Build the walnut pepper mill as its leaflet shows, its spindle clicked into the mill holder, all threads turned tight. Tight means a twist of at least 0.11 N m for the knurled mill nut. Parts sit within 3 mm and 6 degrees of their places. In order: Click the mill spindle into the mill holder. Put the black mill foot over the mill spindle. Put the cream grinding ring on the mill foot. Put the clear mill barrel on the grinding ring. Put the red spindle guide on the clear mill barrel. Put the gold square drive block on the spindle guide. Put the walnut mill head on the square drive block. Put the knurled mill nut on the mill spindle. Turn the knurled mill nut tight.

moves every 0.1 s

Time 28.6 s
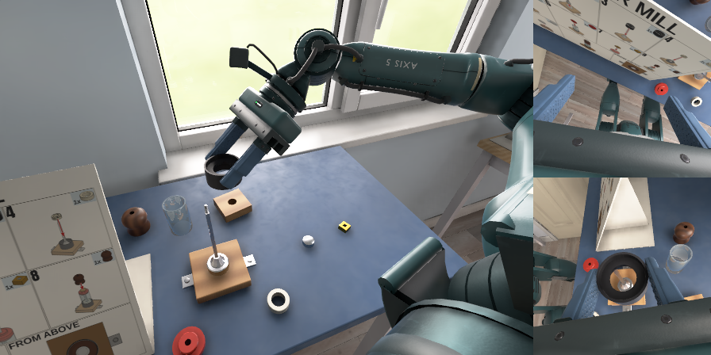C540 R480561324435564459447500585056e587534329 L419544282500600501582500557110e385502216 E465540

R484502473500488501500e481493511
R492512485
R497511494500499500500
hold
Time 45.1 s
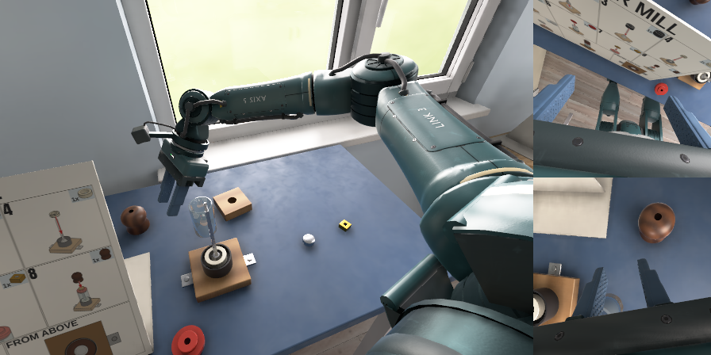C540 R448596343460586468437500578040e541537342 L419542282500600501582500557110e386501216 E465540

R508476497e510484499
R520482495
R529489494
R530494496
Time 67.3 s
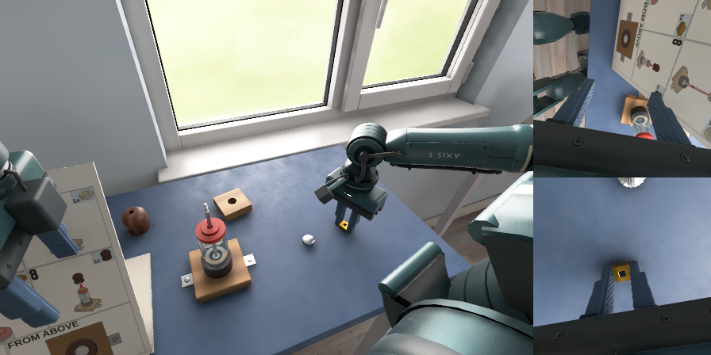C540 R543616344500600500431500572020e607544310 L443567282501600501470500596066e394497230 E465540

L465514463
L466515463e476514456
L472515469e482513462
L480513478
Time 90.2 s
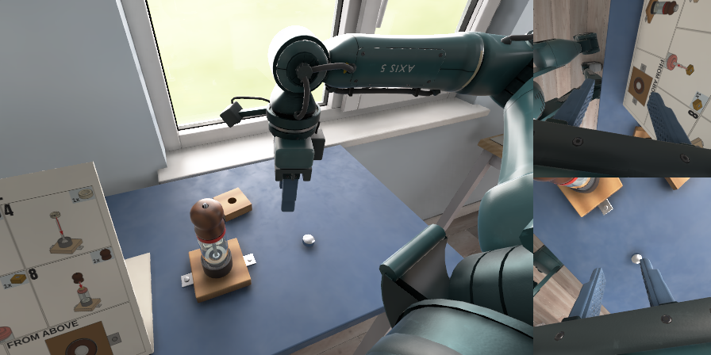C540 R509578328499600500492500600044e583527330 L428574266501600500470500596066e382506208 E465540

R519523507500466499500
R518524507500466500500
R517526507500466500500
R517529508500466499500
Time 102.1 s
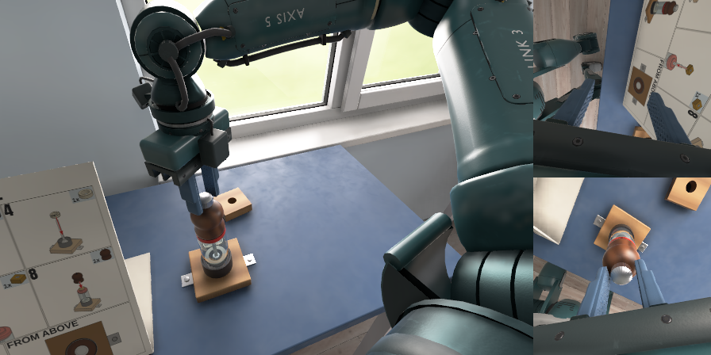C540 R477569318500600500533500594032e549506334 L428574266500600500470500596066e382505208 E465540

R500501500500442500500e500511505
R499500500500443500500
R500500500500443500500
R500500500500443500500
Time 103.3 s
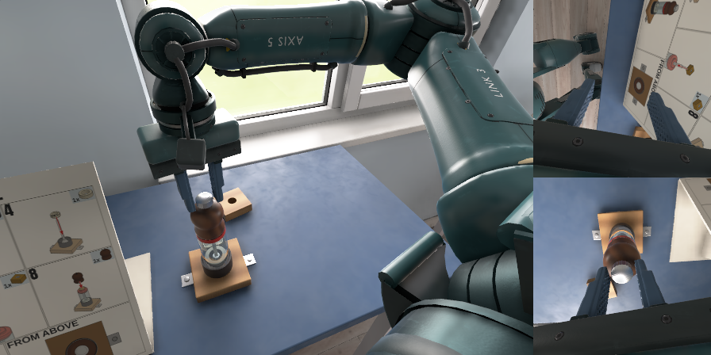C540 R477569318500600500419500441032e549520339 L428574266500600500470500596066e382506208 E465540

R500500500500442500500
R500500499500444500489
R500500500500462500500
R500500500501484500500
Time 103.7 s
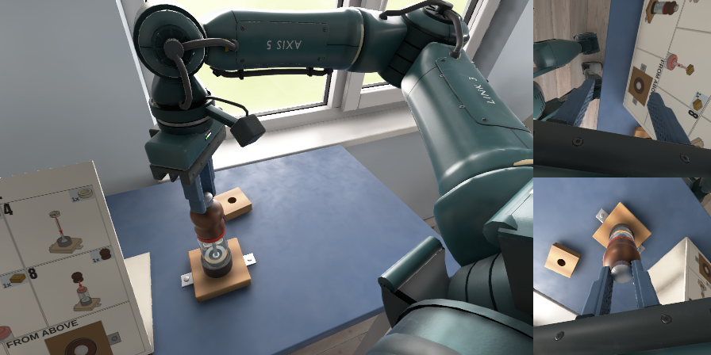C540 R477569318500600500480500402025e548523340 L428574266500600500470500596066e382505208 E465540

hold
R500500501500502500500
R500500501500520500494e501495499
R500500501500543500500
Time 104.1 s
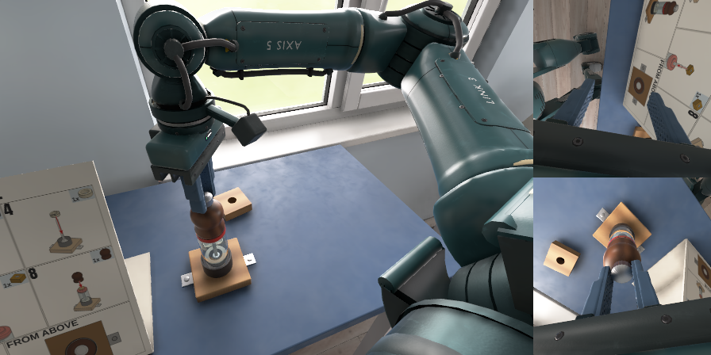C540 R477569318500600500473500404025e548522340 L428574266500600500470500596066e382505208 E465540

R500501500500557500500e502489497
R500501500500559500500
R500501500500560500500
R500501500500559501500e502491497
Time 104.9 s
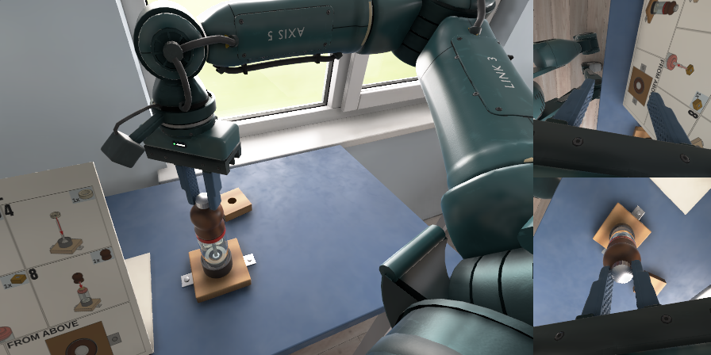C540 R477570318500600500407500536025e549514337 L428574266500600500470500596066e382506208 E465540

R499500500500522500500
R499500500500520501500
R499500500500520501500
R499500500500521500500
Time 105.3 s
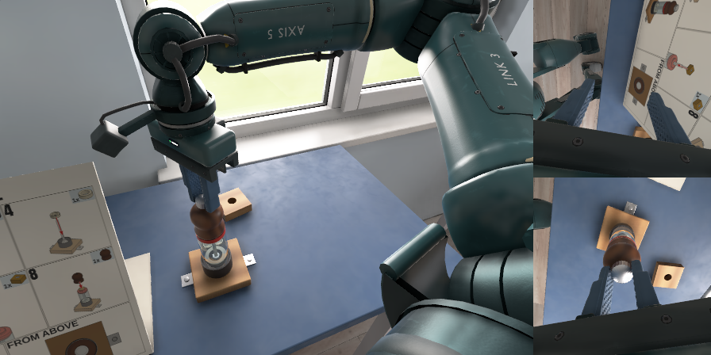C540 R477570318500600500423500563024e549513337 L428574266500600500470500596066e382506208 E465540

R499500500500532500500e500491496
R499500500500547501500
R499500501500544501500
R499500501500531500500
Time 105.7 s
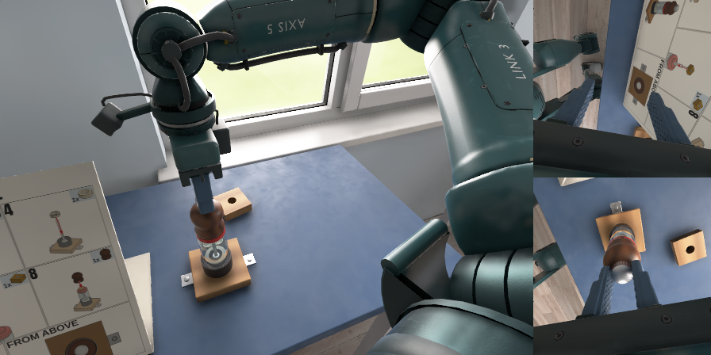C540 R477569318500600500468500595024e549510336 L428574266500600500470500596066e382505208 E465540

R499500501500522500500
R499500501500520500500
R499500501501520500500
R499500501501521500500e500493497
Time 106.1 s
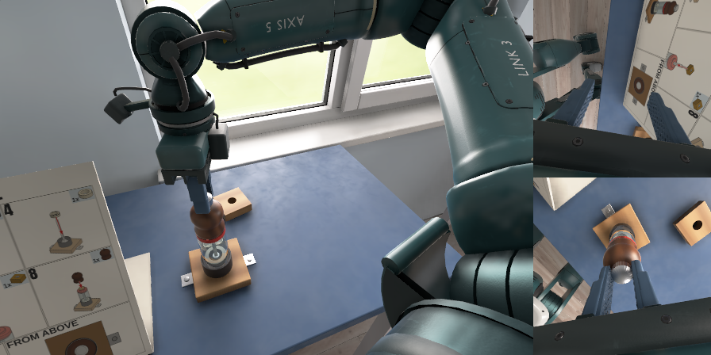C540 R477569318500600500500500600024e549508335 L428574266500600500470500596066e382505208 E465540

R500501501500533501500
R500501501500547501500e501489494
R499501501500544500500
R499501501500531500500
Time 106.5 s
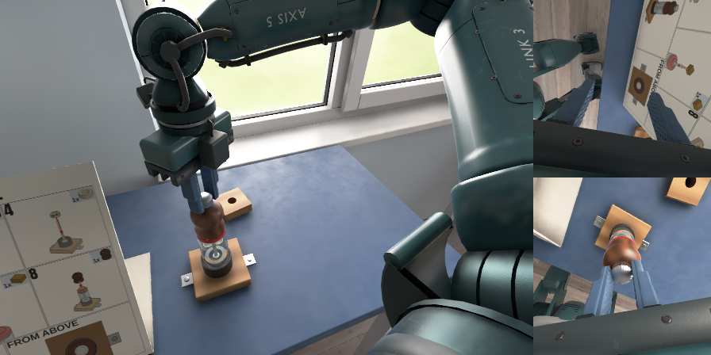C540 R477569318500600500553500585024e549504333 L428574266500600500470500596066e382506208 E465540

R500501501500523500500
R500501501501520500500
R500501501501519500500
R500501501500520500500
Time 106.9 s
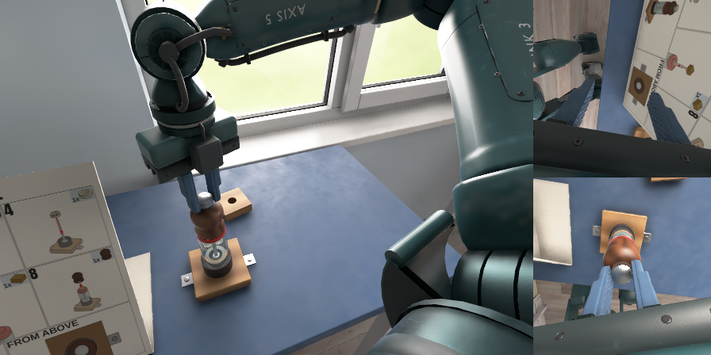C540 R477569318500600500577500564024e549503332 L428574266500600500470500596066e382505208 E465540

R500501501500533500500e499490494
R500501501500549500500
R500501501500557500500
R500501501500559500500e497484489
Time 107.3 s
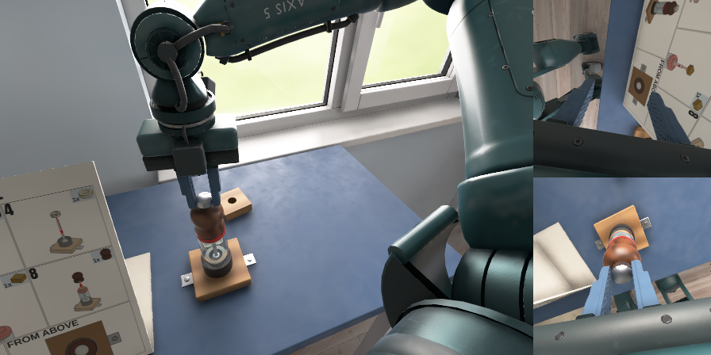C540 R477569318500600500600500506024e549498329 L428574266500600500470500596066e382505208 E465540

R500501501500560500500
R500501501500560500500
R500501501500560500500
R500501501501558500500e494481484
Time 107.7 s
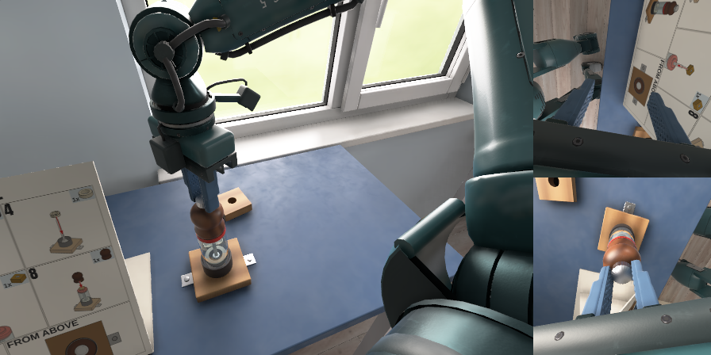C540 R477569318500600500569500427024e547491324 L428574266500600500470500596066e382505208 E465540

R500501501501541500500
R501501501500517500500
hold
hold
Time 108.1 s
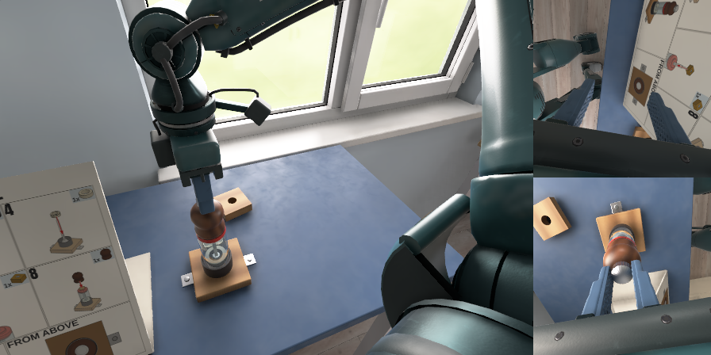C540 R477569318499600500537500407024e547488321 L428574266500600500470500596066e382505208 E465540

R500500500500500500500
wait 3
R500500501500499500510
R500500501500499500508
R500500500500500500500
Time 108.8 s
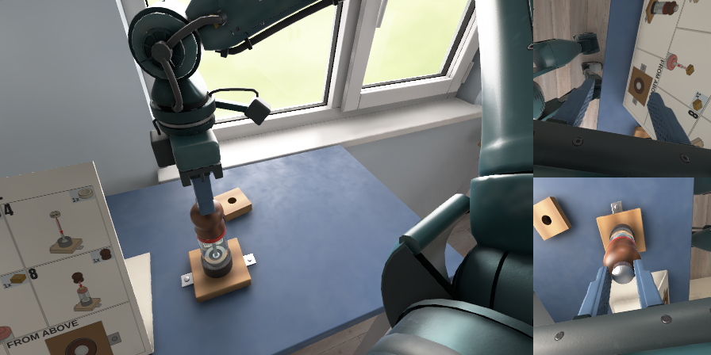C540 R477569318499600500538500407032e546488321 L428574266500600500470500596066e382505208 E465540

hold
R500500500500494500500
R500500500500473500500
R500501500500452500500
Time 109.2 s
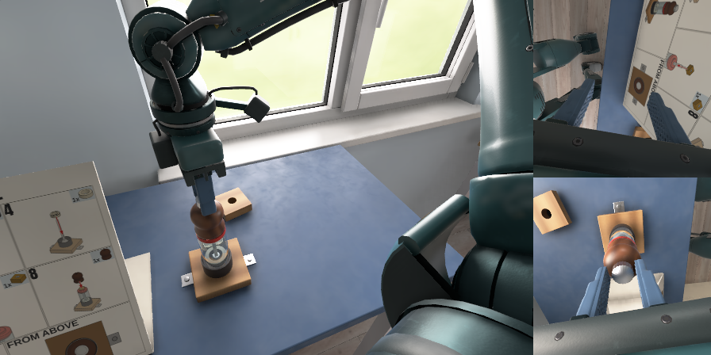C540 R477569318500600500552500415032e547489322 L428574266500600500470500596066e382505208 E465540

R500501500500442500500
R500500500501441500500
R500500500501441500500
R500500500500440500500e502514510
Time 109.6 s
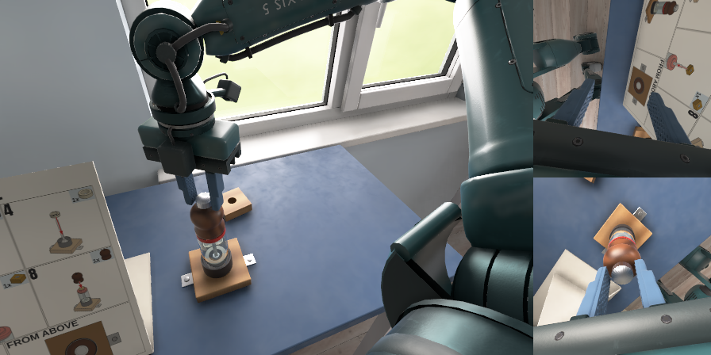C540 R477570318500600500599500484032e549497328 L428574266500600500470500596066e382505208 E465540

R500500501500440499500
R499500500500441500500
R500500500500441500500
R500500500500441500500e501513507
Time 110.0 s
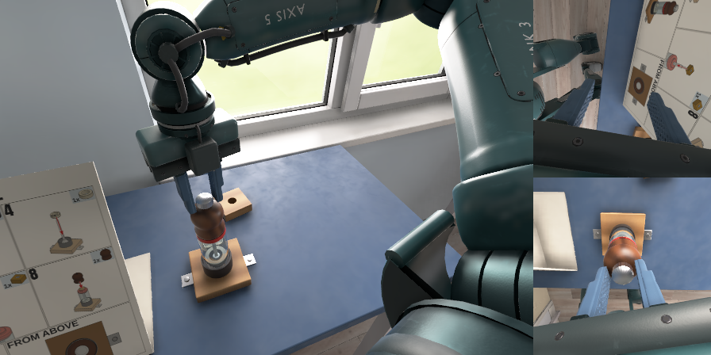C540 R477570318500600500575500566032e549503332 L428574266500600500470500596066e382506208 E465540

R500500500500441500500
R499500500500441500500
R500501500500441500500e500511505
R500500500500440500500
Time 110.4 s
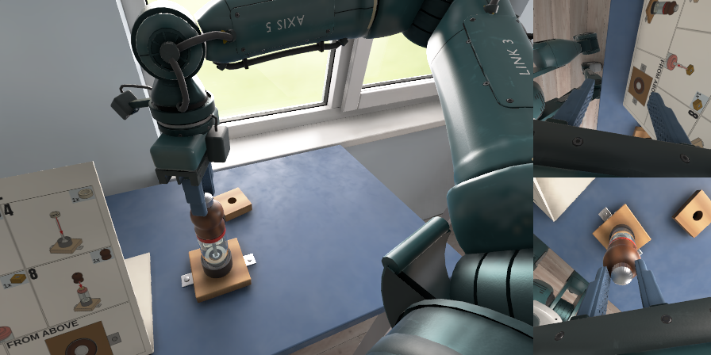C540 R477570318500600500498500600032e549508335 L428574266500600500470500596066e382505208 E465540

R500500500500440500500
R500500500500441500500
R500500500500440500500e499509504
R500500500501440500500
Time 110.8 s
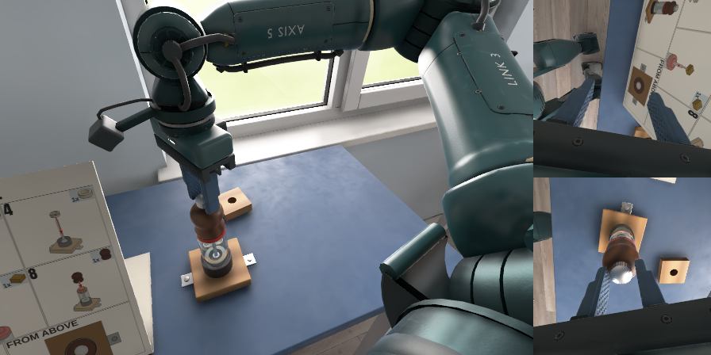C540 R477569318500600500421500562032e549513337 L428574266500600500470500596066e382505208 E465540

R500500500501441500500
R500501500500440499500e498511504
R500500500500440499500
R500500500500440500500e499507502
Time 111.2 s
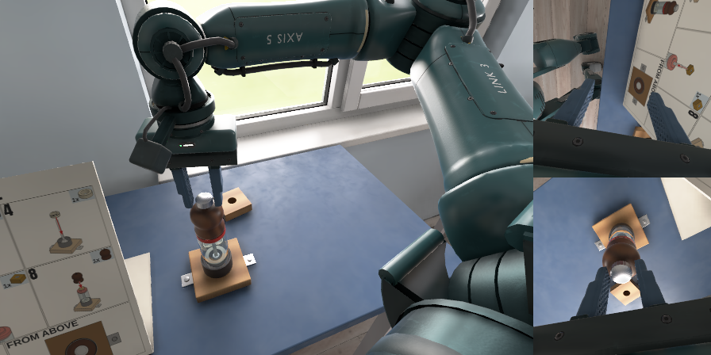C540 R477570318500600500402500479032e549518338 L428574266501600500470500596066e382505208 E465540

R500500500500440500500
R500500500500441500500
R500500500500441500500
R500500500500446500489e499507502
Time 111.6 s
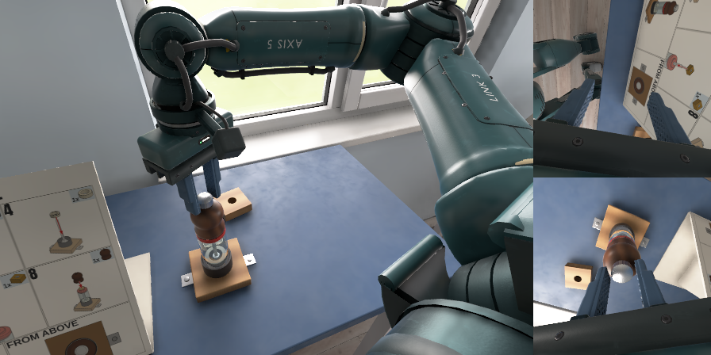C540 R477569318500600500453499412032e548522340 L428574266500600500470500596066e382505208 E465540

R500500500501467500500
R500500500501488500500
hold
R500500500500506500500
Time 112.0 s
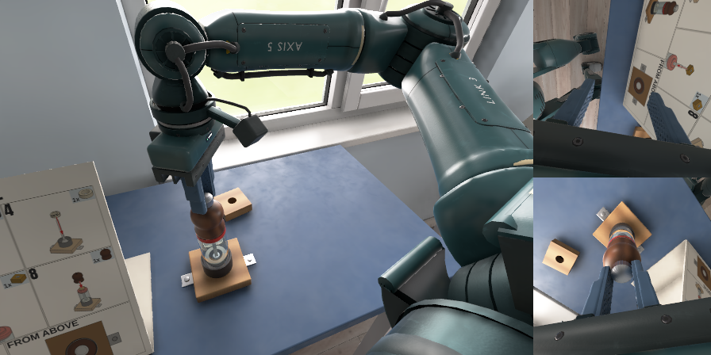C540 R477570318499600500481500402025e548522340 L428574266500600500470500596066e382505208 E465540

R500501500500527500495
R500501500500548500500e501492498
R500501500499558500500
R500501500499560500500
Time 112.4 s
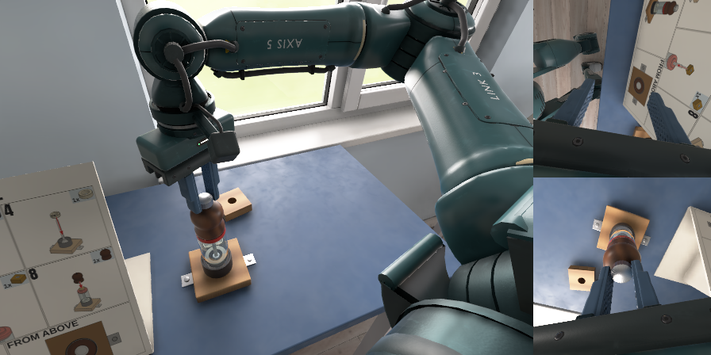C540 R477570318500600501430500428024e548520339 L428574266500600500470500596066e382506208 E465540

R500501500499560500500e501491497
R500501500500556500500
R500501500500542500500
R499501500500528501500
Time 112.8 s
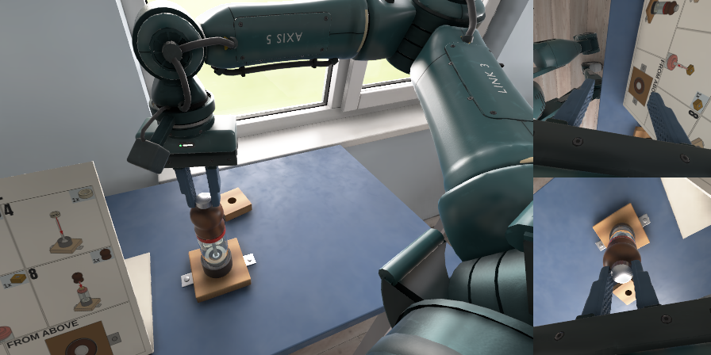C540 R477570318500600500400500498024e549517338 L428574266500600500470500596066e382506208 E465540

R499501500500521501500e501495498
R499501499500519500500
R499500499500519500500
R499500500500523501500
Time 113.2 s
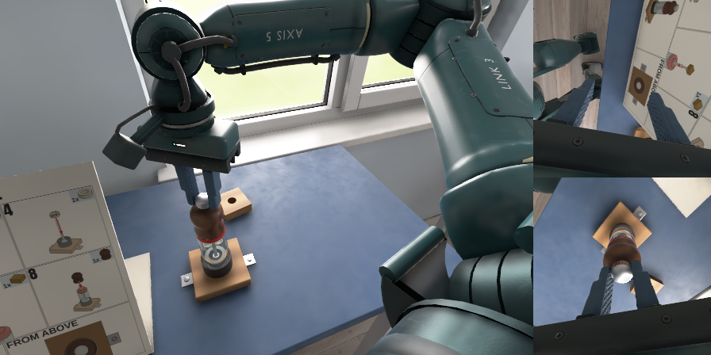C540 R477569318500600500404500528024e549515338 L428574266500600500470500596066e382505208 E465540

R499501500500537501500
R499501500500552501500e501490496
R499501500500558501500
R499501500500559501500e500488495
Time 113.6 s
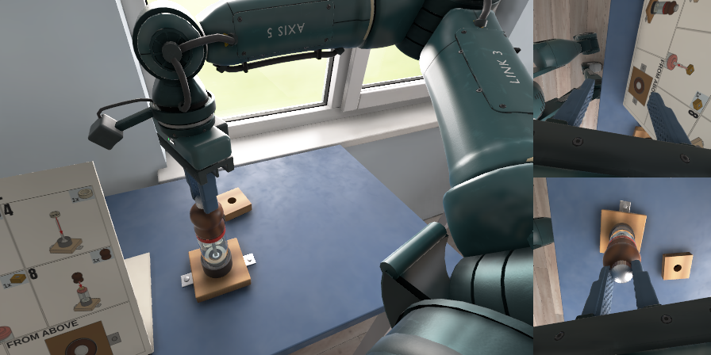C540 R477570318500600500443500582024e549512336 L428574266500600500470500596066e382505208 E465540

R499501500500560500500
R498501500500556500500
R498501501500542501500e500491495
R498501501500528501500
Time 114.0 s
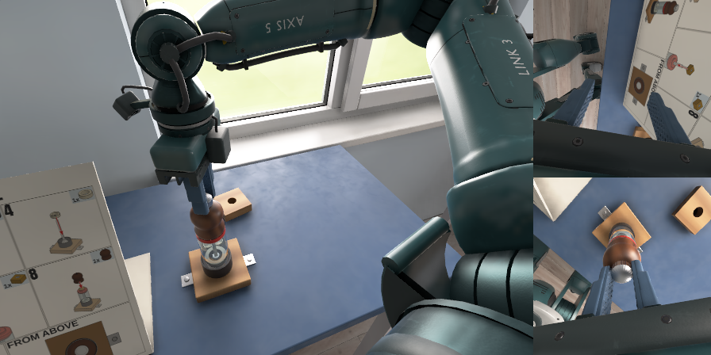C540 R477570318500600500517500599024e549507334 L428574266500600500470500596066e381506208 E465540

R499501501500521501500
R499501501500520500500
R499501501501520500500
R499501501501524500500
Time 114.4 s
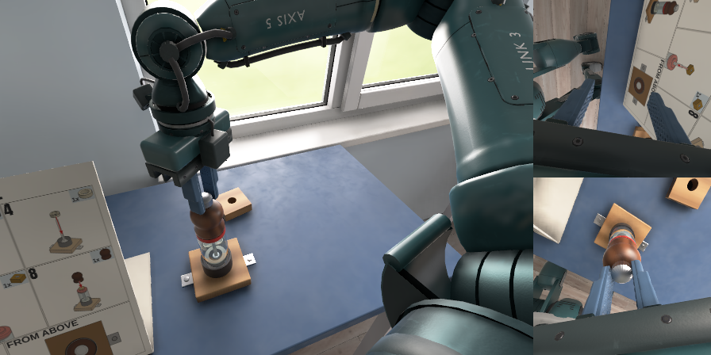C540 R477570318500600500546500589024e549505333 L428574266500600500470500596066e382505208 E465540

R499501501500537500500e499490495
R499501501500547500500
R499501501501540500500
R499501501501528500500
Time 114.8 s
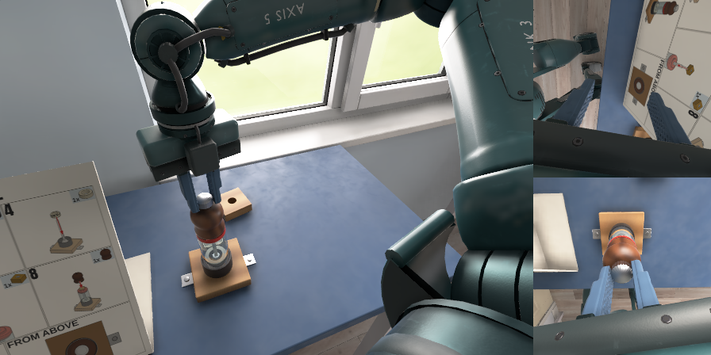C540 R477570318500600500587500550024e549502331 L428574266500600500470500596066e382506208 E465540

R499501502500521501500
R499501502500520500500
R499501501500520500500
R499501501501520500500
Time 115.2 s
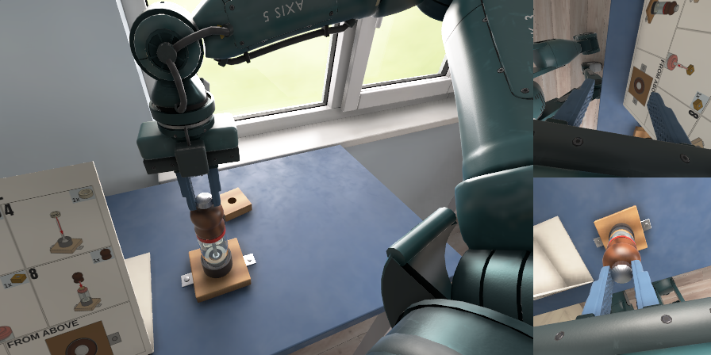C540 R477570318500600499598500521024e549500331 L428574266500600500470500596066e382506208 E465540

R500501502501519500500e499492495
R500501502500520500500
R500501502500520500500
R500501501501520500500
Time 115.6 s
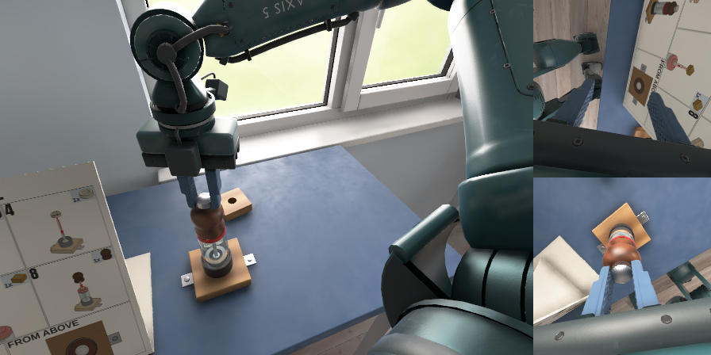C540 R477570318500600499600500492024e549498329 L428574266500600500470500596066e382506208 E465540

R500501501501519500500
R500501502500523500500
R500501502500537500500
R500501501500552500500e496484487
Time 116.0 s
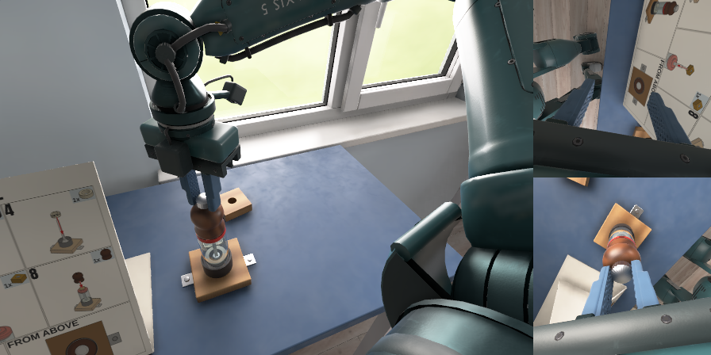C540 R477570318500600500589500454024e548495327 L428574266500600500470500596066e382506208 E465540

R500501501501558500500
R501501501501555500500
R501501501500533500500
R501501501500511500500
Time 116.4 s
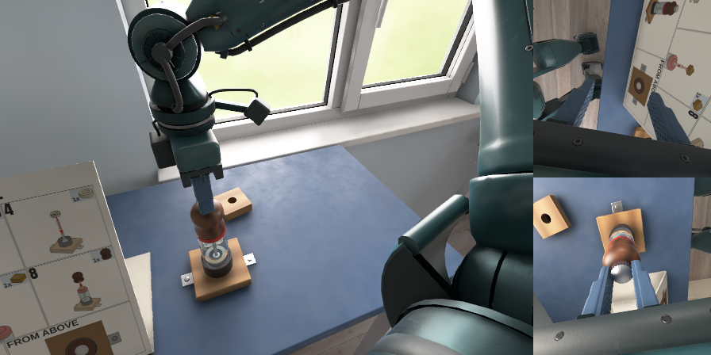C540 R477570318500600500537500407024e547488322 L428574266501600500470500596066e382505208 E465540

hold
hold
R500500500500500500500
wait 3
R500500500500500500510
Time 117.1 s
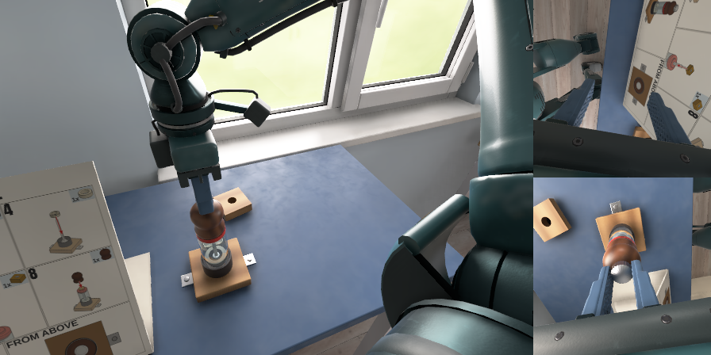C540 R477569318500600500536500407024e546488321 L428574266500600500470500596066e382505208 E465540

R500500500500500500508
hold
hold
R500500500500497500500
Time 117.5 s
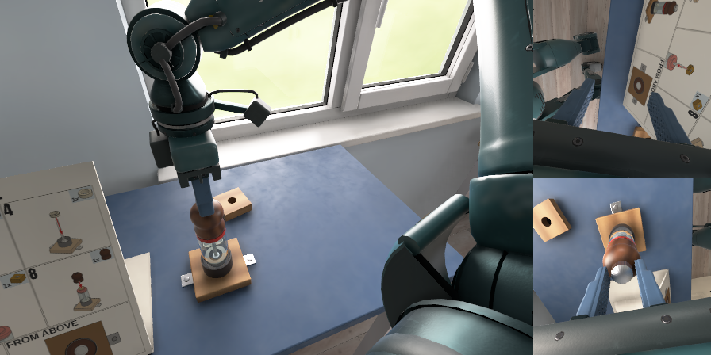C540 R477570318500600500535500407032e546488321 L428574266500600500470500596066e382505208 E465540

R500500501500477500500
R500501501500455500500
R500501501500444500500
R500500500500441500500
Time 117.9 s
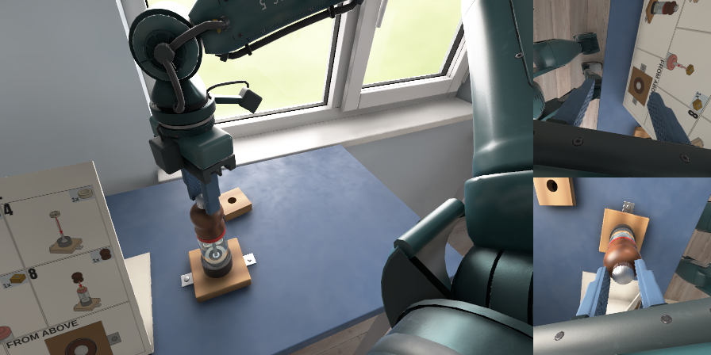C540 R477570318500600500579500439032e548493325 L428574266500600500470500596066e382505208 E465540

R500500499500440500500
R500500500500441500500e502513509
R500500500501440500500
R500500500500440500500
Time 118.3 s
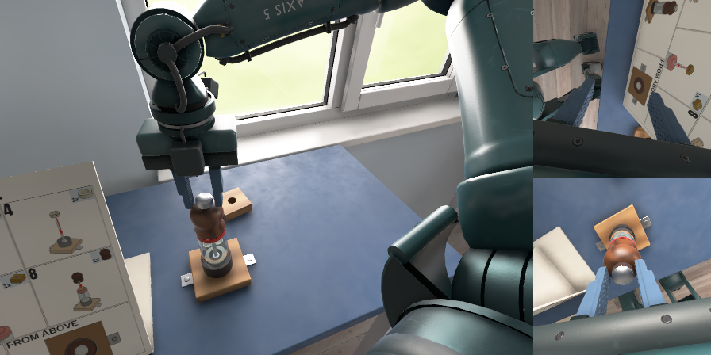C540 R477570318499600500598501522032e549500330 L428574266500600500470500596066e382505208 E465540

R500500500500440499500
R500500500500440500500
R500500500500440500500e501512506
R500500500500441500500
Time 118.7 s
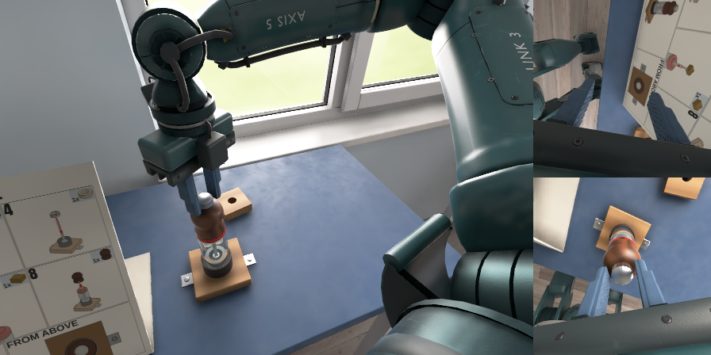C540 R477570318500600500545500589032e549506334 L428574266501600500470500596066e382505208 E465540

R499500500500440500500
R499500500500440500500e499510505
R500500500500440500500
R500500500500440500500
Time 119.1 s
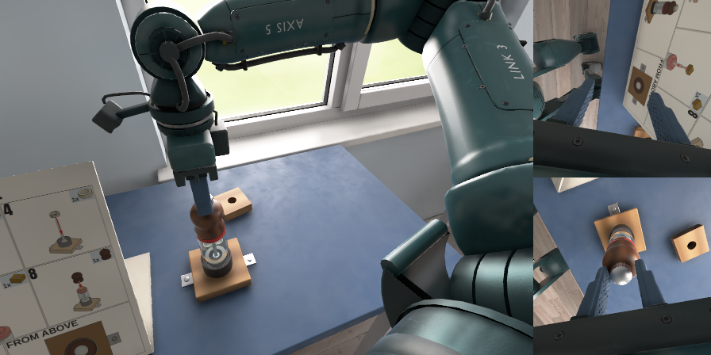C540 R477569318500600500460500591032e549511336 L428574266500600500470500596066e382505208 E465540

R500501500500440500500
R500500500500441500500e500510504
R500500500500441500500
R500500500501440500500e499508503
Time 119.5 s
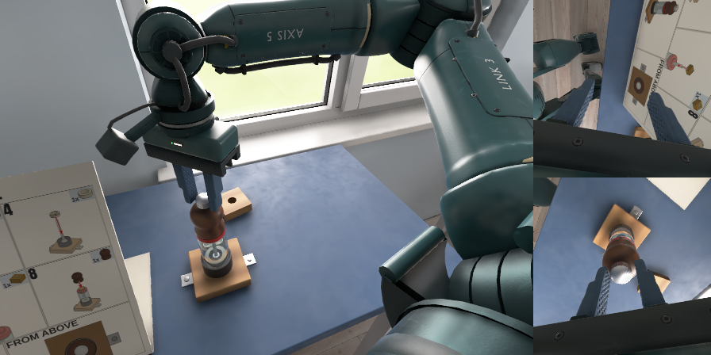C540 R477570318500600500404500527032e549516338 L428574266500600500470500596066e382505208 E465540

R500501500500440500500
R500500500500440499500
R500500500500440500500e498508502
R500500500500441500500
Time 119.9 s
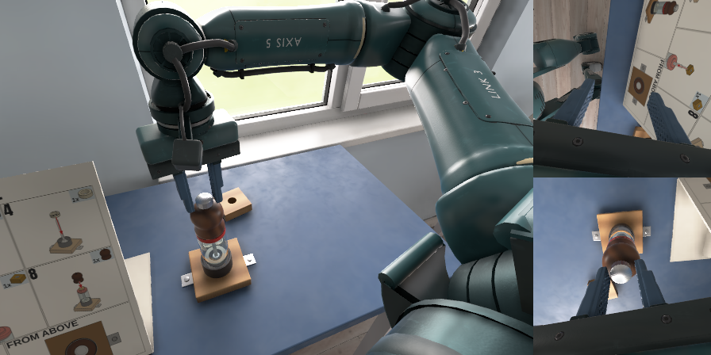C540 R477570318500600500418500442032e548520339 L428574266501600500470500596066e382505208 E465540

R500500500501441500500
R500500500501443500489e498507502
R500500500500462500500
hold
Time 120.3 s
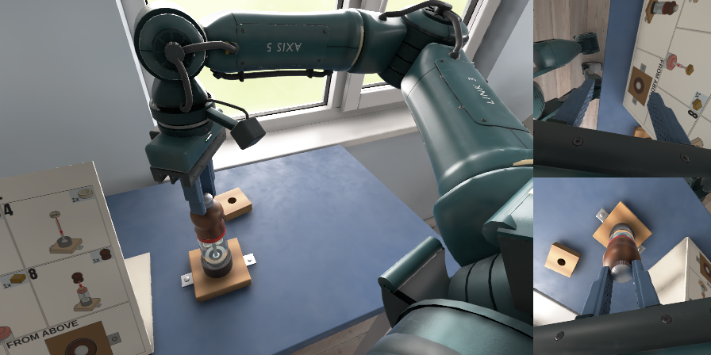C540 R477570318500600500480500402025e548523340 L428574266500600500470500596066e382505208 E465540

R500500500500498500500
R500500500500503500500
R500500500500522500495
R500500500500545500500
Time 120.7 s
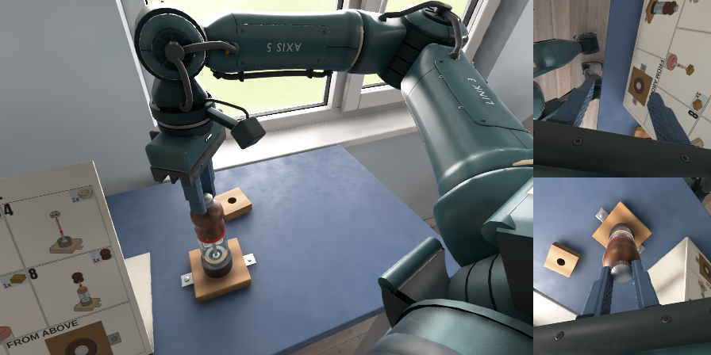C540 R477570318500600500470500405025e548523340 L428574266500600500470500596066e382505208 E465540

R500500500500557500500e501490497
R500500500500559500500
R500500500499560500500
R500500499499559501500e502490497
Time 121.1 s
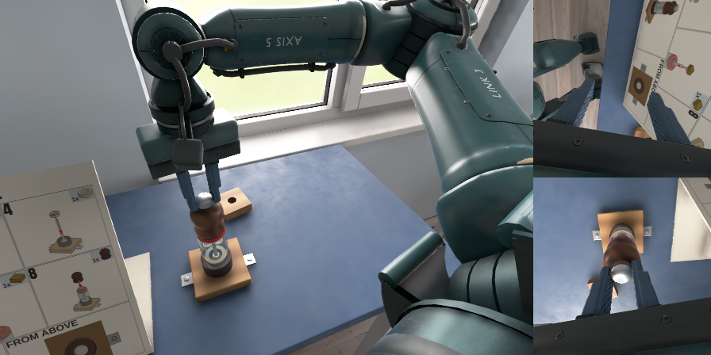C540 R477570318500600500408500461025e548519339 L428574266500600500470500596066e382505208 E465540

R500500499500559501500
R499500499500560500500
R499500499499560500500e500490496
R499500499500558501500
